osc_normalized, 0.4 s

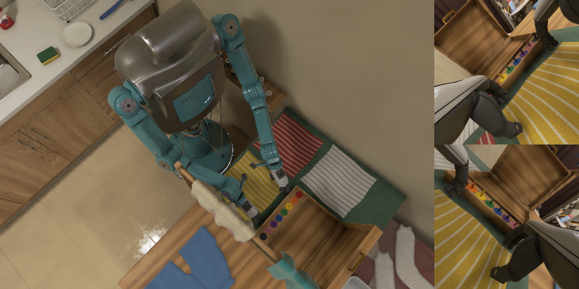R 594 -115 831, 1 0 -100, 100 3 1, 52, tips 15 13 125, 21 79 125, 4 80 125. L 588 68 829, 1 0 -100, -100 10 -1, 51, tips 15 -13 125, 21 -80 126, 4 -80 125. Base. Camera 697 -296 2226, -30 19 -94, 66 75 -6

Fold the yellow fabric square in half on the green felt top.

[0.001, 0.007, -0.070, 0.002, -0.006, -0.056, 0.14, 0.006, 0.063, -0.002, 0.000, -0.045, -0.001, 0.000, -0.038, -0.001, 0.004, 0.001, -0.072, 0.006, -0.012, -0.015, 0.13, 0.001, -0.056, -0.002, 0.000, 0.051, -0.001, 0.000, 0.047, -0.001, 0.000, 0.000, 0.000]
